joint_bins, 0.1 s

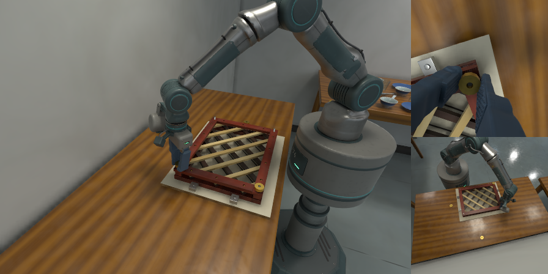R joints -15 46 84 -6 49 165, 656 147 75, 4 -7 -100, 56 -83 8, 26. Torso joints 202. Base. Camera 585 742 576, -3 -83 -56, -100 3 2

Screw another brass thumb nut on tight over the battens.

128 129 127 128 128 126 116 128 128 128 128
